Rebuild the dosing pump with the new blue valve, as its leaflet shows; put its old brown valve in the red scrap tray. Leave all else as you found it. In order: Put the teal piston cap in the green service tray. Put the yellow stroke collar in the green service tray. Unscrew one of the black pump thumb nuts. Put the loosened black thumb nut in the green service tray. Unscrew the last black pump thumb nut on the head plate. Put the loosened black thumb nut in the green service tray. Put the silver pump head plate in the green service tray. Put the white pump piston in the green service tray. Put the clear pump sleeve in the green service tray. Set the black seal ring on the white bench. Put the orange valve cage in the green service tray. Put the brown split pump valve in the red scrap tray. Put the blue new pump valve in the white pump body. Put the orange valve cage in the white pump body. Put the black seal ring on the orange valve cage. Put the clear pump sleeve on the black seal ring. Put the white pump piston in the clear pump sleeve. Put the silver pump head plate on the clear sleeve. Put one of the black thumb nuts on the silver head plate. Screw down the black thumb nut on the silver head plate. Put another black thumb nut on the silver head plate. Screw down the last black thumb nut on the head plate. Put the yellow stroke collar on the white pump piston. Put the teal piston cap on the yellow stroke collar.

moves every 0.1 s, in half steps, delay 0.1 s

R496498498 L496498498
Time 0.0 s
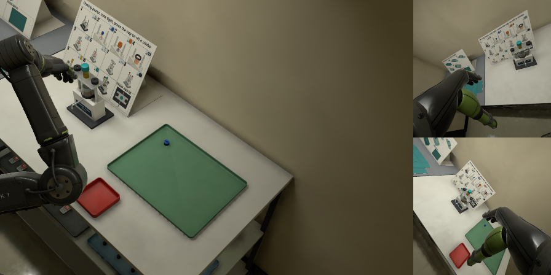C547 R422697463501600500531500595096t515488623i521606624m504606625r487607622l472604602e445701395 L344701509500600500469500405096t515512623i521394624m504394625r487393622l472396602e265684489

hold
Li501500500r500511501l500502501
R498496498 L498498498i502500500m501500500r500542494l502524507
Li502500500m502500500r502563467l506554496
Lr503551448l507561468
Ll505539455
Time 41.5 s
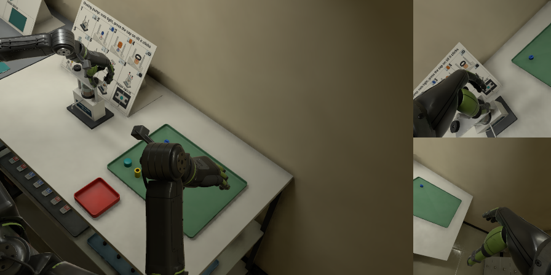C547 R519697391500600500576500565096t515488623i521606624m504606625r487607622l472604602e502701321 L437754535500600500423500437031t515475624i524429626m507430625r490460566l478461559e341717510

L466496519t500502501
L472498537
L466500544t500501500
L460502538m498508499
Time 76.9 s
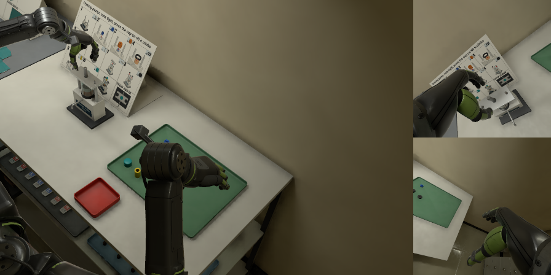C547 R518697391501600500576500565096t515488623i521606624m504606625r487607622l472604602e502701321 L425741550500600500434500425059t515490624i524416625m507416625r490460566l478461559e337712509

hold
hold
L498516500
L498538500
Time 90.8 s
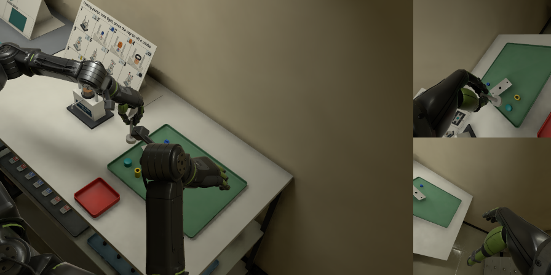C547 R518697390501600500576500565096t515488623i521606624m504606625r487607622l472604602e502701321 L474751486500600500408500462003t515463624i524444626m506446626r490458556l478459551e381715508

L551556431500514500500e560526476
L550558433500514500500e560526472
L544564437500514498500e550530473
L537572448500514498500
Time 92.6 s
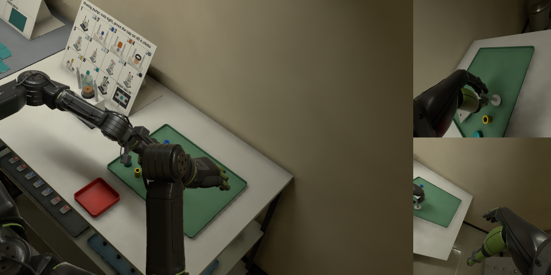C547 R518697390500600500576500565096t515488623i521606624m504606625r487607622l472604602e502701321 L489780467500600500403500477009t515466624i525441625m507443625r490457556l478458551e396730500

L498476498t500522500i500476500m500474500r500502506l500501503
L496456500i500481500m500480500r500501505l500501504
L489436509500496500500i499491500l500501502
L480426522500490500500r500500502l501502504e491456513
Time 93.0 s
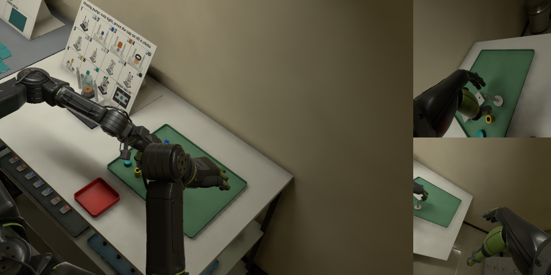C547 R518697390501600500576500565096t515488623i521606624m504606625r487607622l472604602e502701321 L488769469500600500403500475054t515487625i524419625m507419625r490459562l478460555e396726501

L462436546500486500500t500501500r500500502
L444456568500484500500r500500502l501501503
L435466577500484500500r500500502
L435470579500484502500l500500501
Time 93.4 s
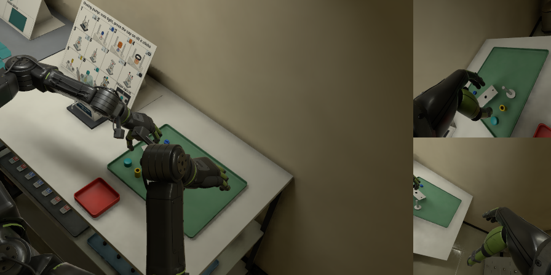C547 R518697390501600500576500565096t515488623i521606624m504606625r487607622l472604602e502701321 L478760481501600500406501465055t515488625i524419625m507418625r490459564l479461559e384720507

L435472579500484502500
L437472577500484500500r500501501e430482519
L437472579500484500500e431478515
L435472579500484500500
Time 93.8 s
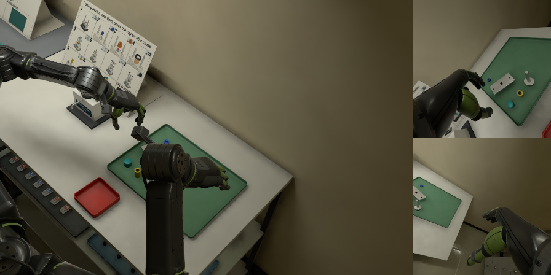C547 R518697390500600500576500565096t515488623i521606624m504606625r487607622l472604602e502701321 L464755499500600500411500454055t515488625i524419625m507418625r490460566l478461559e369716511

L435474579500486500500
L435476579500486500500
L435478579500484500500
L435478579500484500500
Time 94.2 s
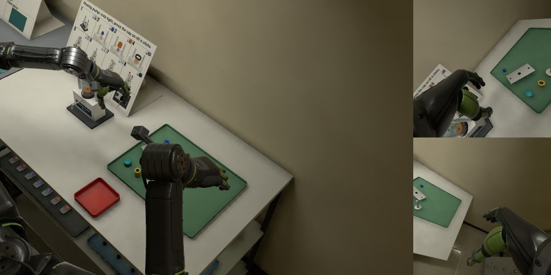C547 R518697390501600500576500565096t515488623i521606624m504606625r487607622l472604602e502701321 L451750516500600500417500444055t515488625i524419625m507418625r490460566l478461559e354715512

L435478579500484502500
L435480579500484502500
L435480579500484500500e455490494
L435484579500484500500e457490494
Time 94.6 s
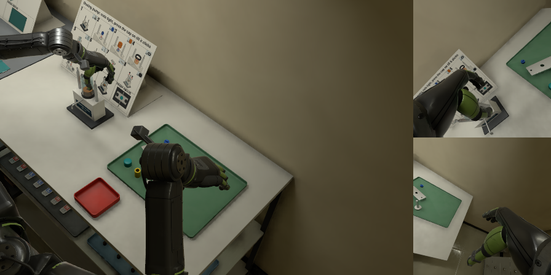C547 R518697391501600500576500565096t515488623i521606624m504606625r487607622l472604602e502701321 L437746534500600500425500434055t515488625i524419625m507418625r490460566l478461559e343713511

L437486579502484500500e465492491
L443492572502484500500
L461508548500486500500
L480524522500490500500
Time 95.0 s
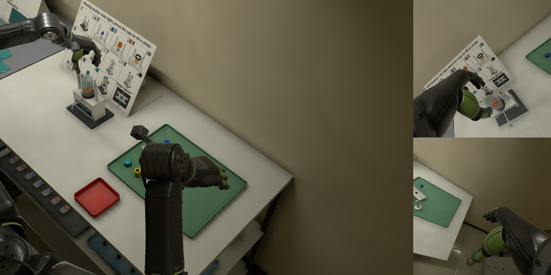C547 R518697391501600500576500565096t515488623i521606624m504606625r487607622l472604602e502701321 L425745549500600500433500426055t515488625i524419625m507418625r490460566l478461559e336712509

L492518505
L498506498
hold
hold
hold
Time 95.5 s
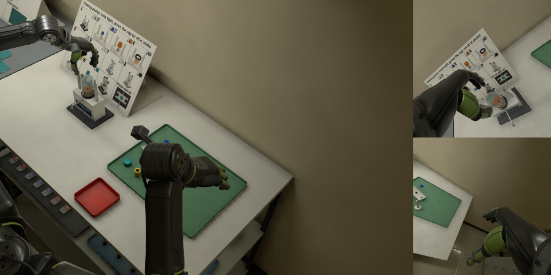C547 R518697391501600500576500565096t515488623i521606624m504606625r487607622l472604602e502701321 L424748550500600500434500424055t515488625i524419625m507418625r490460566l478461559e335713509

L500514498
L502532498
L500548498
L498554498
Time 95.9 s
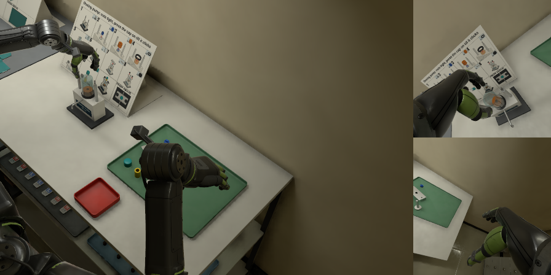C547 R518697391501600500576500565096t515488623i521606624m504606625r487607622l472604602e502701321 L425754550500600500434500425055t515488625i524419625m507418625r490460566l478461559e335715509

L498546498
L498528500
L498512498
L498502498
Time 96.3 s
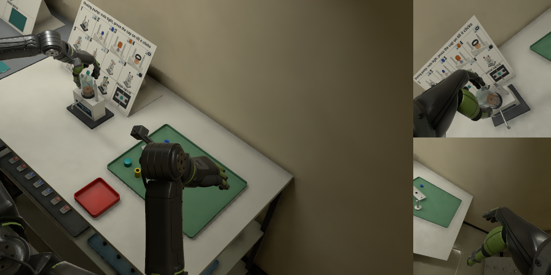C547 R518697391501600500576500565096t515488623i521606624m504606625r487607622l472604602e502701321 L425762550500600500434500425055t515488625i524419625m507418625r490460566l478461559e334717508

hold
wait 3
L500498498t500495500i500505500m500505500
L500500498
Lt500495500i500505500m500505500
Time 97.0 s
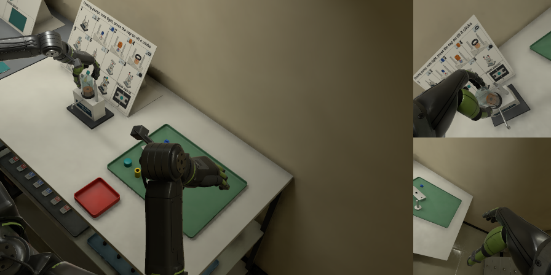C547 R518697391501600500576500565096t515488623i521606624m504606625r487607622l472604602e502701321 L425762550500600500434500425048t515485625i524422625m507422625r490460566l478461559e334717509

Lt500496500i500505500m500505500
Lt500496500i500505500m500505500
Lt500496500i500505500m500505500
Lt500499500i500501500m499500500
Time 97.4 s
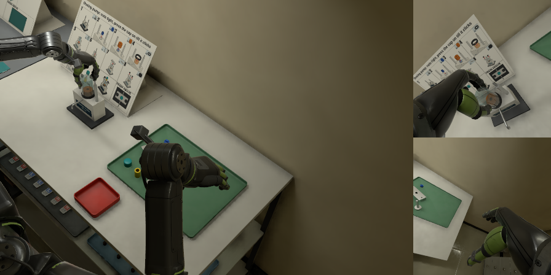C547 R518697391501600500576500565096t515488623i521606624m504606625r487607622l472604602e502701321 L425762550500600500434500425041t515483625i524427626m507427625r490460566l478461559e334717509

Lt500494499i500502499m500501499
Lt501489498i500503499m500503499r500500497l501499498
Lt501487498i499505499m500505499l501499497
Lt501493499i499504500m500504500r500500497
Lm500504499r500500497l501500498
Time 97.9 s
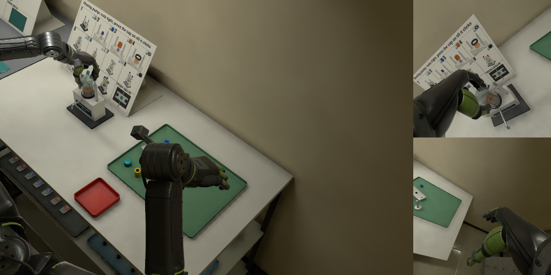C547 R518697391501600500576500565096t515488623i521606624m504606625r487607622l472604602e502701321 L425762550500600500434500425039t515480624i524427625m506426625r490460563l479460557e334717509

L498494498l501500498
L498478498t500493499r500500497l500500498
L498460498
L500448498i500504499r500499497l500500498
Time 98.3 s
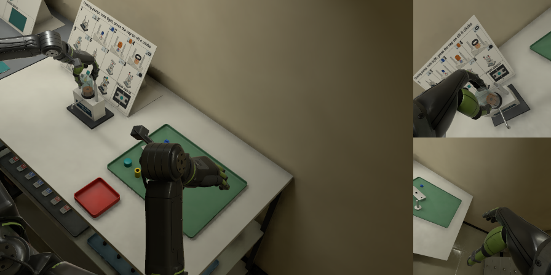C547 R518697391501600500576500565096t515488623i521606624m504606625r487607622l472604602e502701321 L425759550500600500434500425039t515481624i523427626m507426625r490460560l479460554e334716509

L500442498
L500438498
L500440498r500499499l500499499
Re500500500 L500440498e510478503
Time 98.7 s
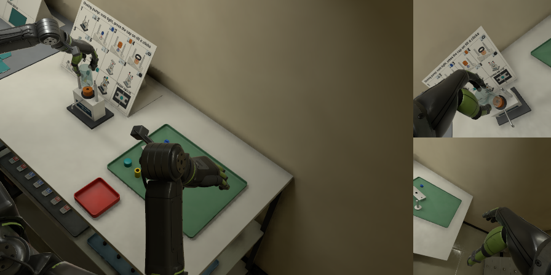C547 R518697391501600500576500565096t515488623i521606624m504606625r487607622l472604602e502701321 L425747550500600500434500424039t515481624i524427625m507426625r490459558l479460553e336713509

L501440494
L512438481500506500500r500499499l500499499
L528442463500510500500
L549468443500512500500
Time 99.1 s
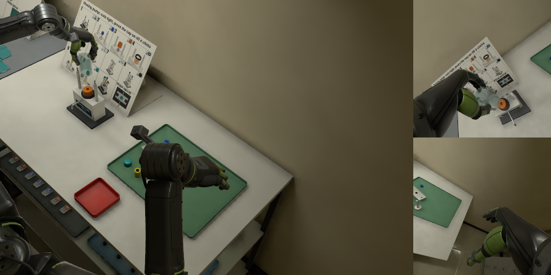C547 R518697391501600500576500565096t515488623i521606624m504606625r487607622l472604602e502701321 L427734548500600500432500426039t515481624i524427625m507426625r490458557l478459552e340709510

L565498425500512502500
L572514418500510502500
L572516418500510500500e551496505
L570516419500512498500
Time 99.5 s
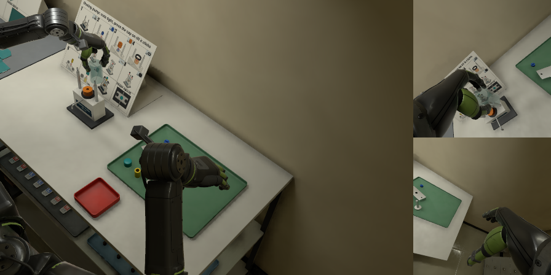C547 R518697391501600500576500565096t515488623i521606624m504606625r487607622l472604602e502701321 L441734532499600500426500432039t515481624i524427625m507426625r490458557l478459551e351709512

L568516419500512498500
L568518419500512500500
L571520421500512500500
L571520421500512500500
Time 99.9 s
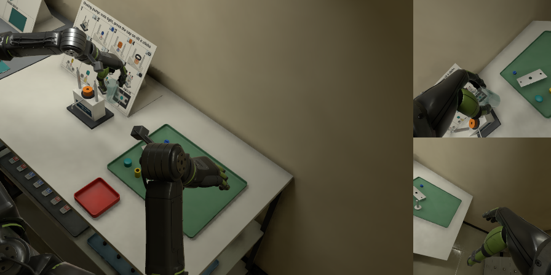C547 R518697390501600500576500565096t515488623i521606624m504606625r487607622l472604602e502701321 L457738514500600501420500439039t515481624i524427625m507426625r490458557l478459551e365710511

L569520421498512500500
L569522421500510498500e573504485
L569522421500512498500e578504478
L569522421500512498500e576504474
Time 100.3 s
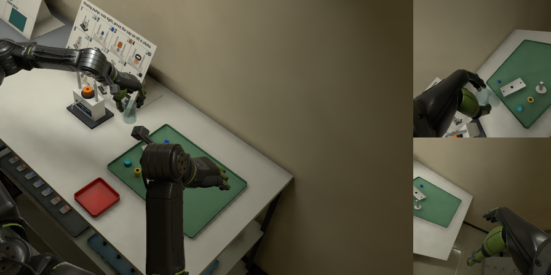C547 R518697390501600500576500565096t515488623i521606624m504606625r487607622l472604602e502701320 L473743496500600500416500446039t515481624i524427625m507426625r490458557l478459551e382711508

L567528421500512500500
L567526421500512500500t501492499m500504499r500499499
L567528423500512498500t501491499i499505499
L565532425500514498500
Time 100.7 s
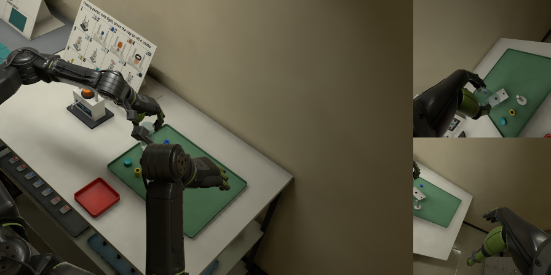C547 R518697390501600500576500565096t515488623i521606624m504606625r487607622l472604602e502701320 L490751476500600500410500456039t515481624i524427625m507426625r490457556l478459551e399713500

L561542430500514498500t501489498m499505498e562516456
L554560438500514498500
L541576450500514498500m500505499
L527592465500514500500
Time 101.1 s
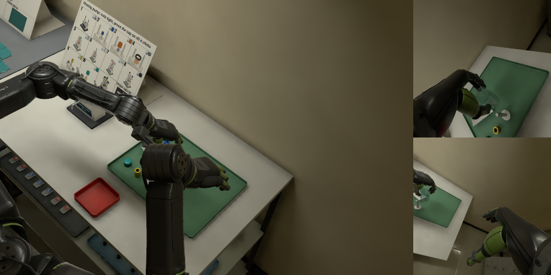C547 R518697390501600500576500565096t515488623i521606624m504606625r487607622l472604602e502701321 L502761464500600500406500465039t515481624i523427625m506427625r490457556l478459551e410719491

L516598482500512498500
L505590493500508498500
L498574498e497536492
L496550500500502498500
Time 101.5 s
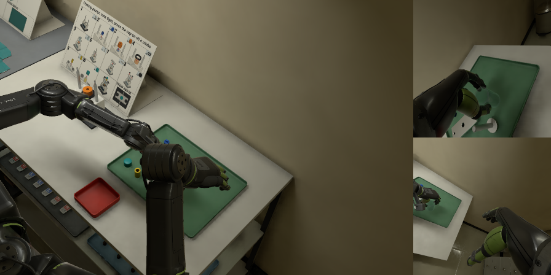C547 R518697390501600500576500565096t515488623i521606624m504606625r487607622l472604602e502701321 L505784460500600500404500472039t515481624i523427625m507426625r490457556l478459551e412730488

L496528500
L496510502
hold
hold
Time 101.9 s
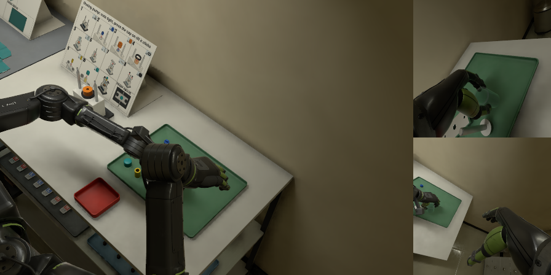C547 R518697390501600500576500565096t515488623i521606624m504606625r487607622l472604602e502701321 L505787460501600500404500473039t515481624i523427625m507427625r490457556l478459551e411732487

hold
L496502502t500495499i500503499m500503499
L496498502t500499500i500499500m500500501
Lt500502500i500498500m500498500
L496498500t500504500i500496500m500495500
L496496500t500508500i500491500m500491499r500501502l500501501
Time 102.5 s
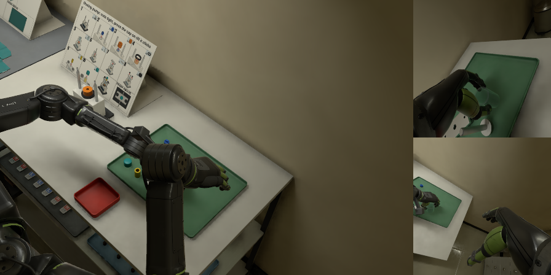C547 R518697390500600500576500565096t515488623i521606624m504606625r487607622l472604602e502701321 L505787460500600500404500473044t515483624i524425625m507424625r490457556l478459551e411732487

L498492500m500492500r500500504l501503503
L498474500r500501505l501502505
L496454500t500501500r500503505
L487432511r500503504
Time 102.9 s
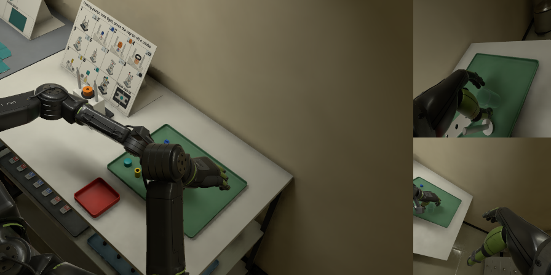C547 R518697390501600500576500565096t515488623i521606624m504606625r487607622l472604602e502701321 L505782460500600500404500472058t515490624i524417625m507417625r490459561l479461556e411729488

L474420525r500502503l500500502
L454430547e462458542
L438446564r500500502l500500502
L431454573500502500500
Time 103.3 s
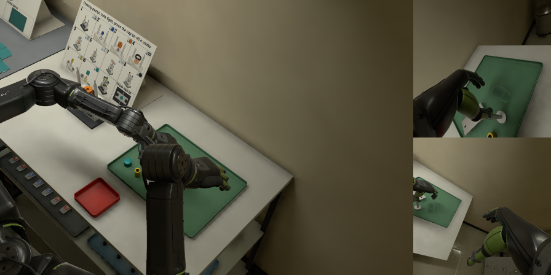C547 R518697390501600500576500565096t515488623i521606624m504606625r487607622l472604602e502701321 L497768469500600500404500472058t515490624i524417625m507417625r490461564l478461558e402721497

L429456575l501500502
L429458575r500499501
L431460575l500500501
L431462575500502502500e425480530
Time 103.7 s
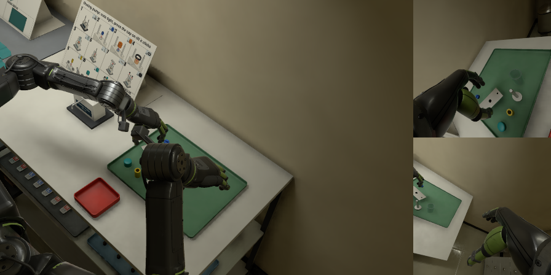C547 R518697390501600500576500565096t515488623i521606624m504606625r487607622l472604602e502701321 L482759486501600500404501473058t515490624i524417625m507417625r490460566l479461559e385718507

L427466576e420478526
L427468578
L427468578
L427470578
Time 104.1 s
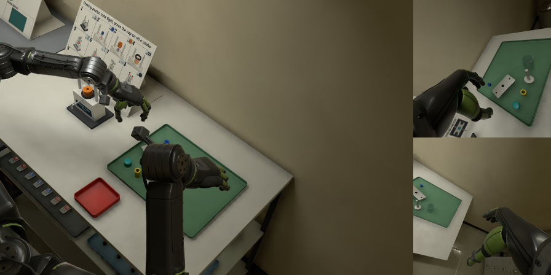C547 R518697390500600500576500565096t515488623i521606624m504606625r487607622l472604602e502701321 L466752503500600500403500474058t515490624i524417625m507417625r490460566l478461560e367715511

L427474578500502500500
L427476578
L427478578e434492499
L427482578e441488498
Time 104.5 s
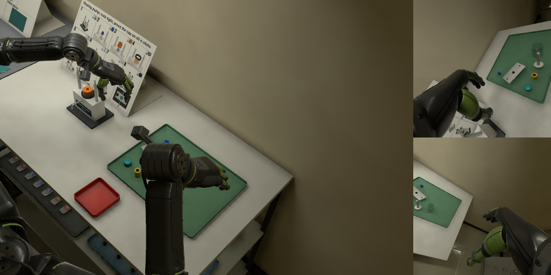C547 R518697391501600500576500565096t515488623i521606624m504606625r487607622l472604602e502701321 L451747521500600500403500475058t515490624i524417625m507417625r490460566l478461560e352714512

L427482580
L425484580
L427486580500502500500
L427492578
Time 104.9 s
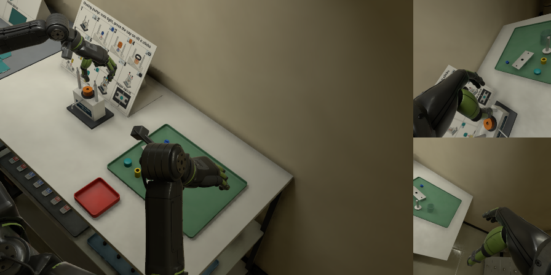C547 R518697391501600500576500565096t515488623i521606624m504606625r487607622l472604602e502701321 L433744541500600500403500475058t515490624i524417625m507417625r490460566l478461560e341713510

L433498571
L454512547
L478524522
L493520507
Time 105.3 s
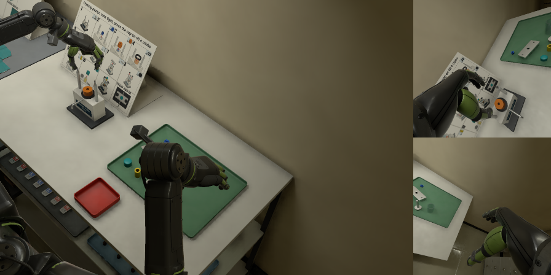C547 R518697391501600500576500565096t515488623i521606624m504606625r487607622l472604602e502701321 L425747550500600500403500475058t515490624i524417625m507417625r490460566l478461560e337714509

hold
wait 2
L498498498
hold
hold
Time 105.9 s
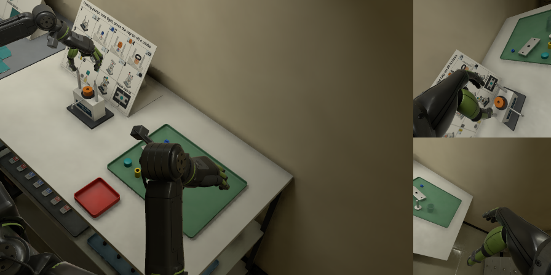C547 R518697391501600500576500565096t515488623i521606624m504606625r487607622l472604602e502701321 L425748550500600500403500475058t515490624i524417625m507417625r490460566l478461560e336715509

hold
L498514498
L496534496
L496556498
L498570498
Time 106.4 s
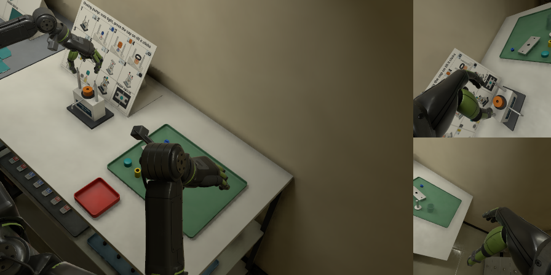C547 R518697391501600500576500565096t515488623i521606624m504606625r487607622l472604602e502701321 L424753550500600500403500475058t515490624i524417625m507417625r490460566l478461560e335717509

L500578498e494514497
L500576500
L498562500
L498548498
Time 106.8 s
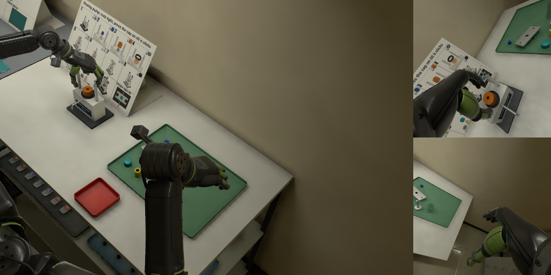C547 R518697391501600500576500565096t515488623i521606624m504606625r487607622l472604602e502701321 L424772550500600500403500475058t515490624i524417625m507417625r490460566l478461560e335720508

L500532498
L500518498
L500508498
hold
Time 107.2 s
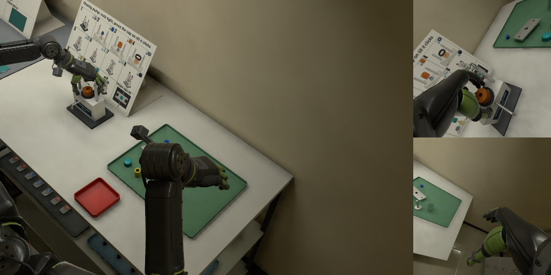C547 R518697391501600500576500565096t515488623i521606624m504606625r487607622l472604602e502701321 L424777550500600500403500475058t515490624i524418625m507417625r490460566l478461560e335722508

hold
L498502498i500499501
hold
Li500498501
Lt500495500i500504500m500505500
L500500498
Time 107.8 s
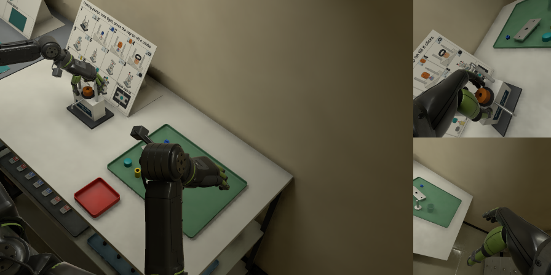C547 R518697391501600500576500565096t515488623i521606624m504606625r487607622l472604602e502701321 L424777550501600500403501475056t515489624i524418626m507418625r490460566l478461560e335722508

Lt500495500m500505500
L498498496t500501500i500505500m500505500
Lt500501500i500505500m500505500
Li500505500m500505500
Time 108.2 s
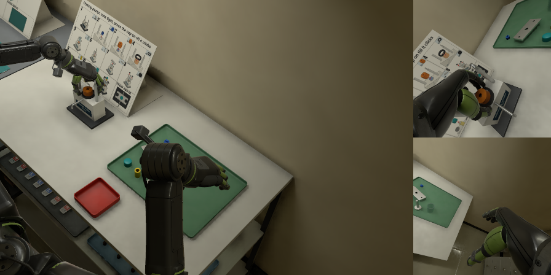C547 R518697391501600500576500565096t515488623i521606624m504606625r487607622l472604602e502701321 L424776550500600500403500475048t515487624i524422626m507424625r490460566l478461560e335722508

Li500506500m500505500
Li500506500m499500500
Li500506500
Lt500496500i500502500m500502500
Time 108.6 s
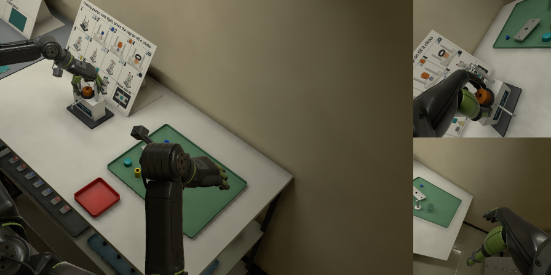C547 R518697391501600500576500565096t515488623i521606624m504606625r487607622l472604602e502701321 L425776550500600500403500475046t515487624i524427626m506425625r490460566l478461560e335722508

Lt500491499i500504499m500505499r500500498l501500498
Lt501490499r500500497
Lt501490499i499507498m500506498l501499497
L498496498i499507499r500500497
L498482498r500500497l501500497
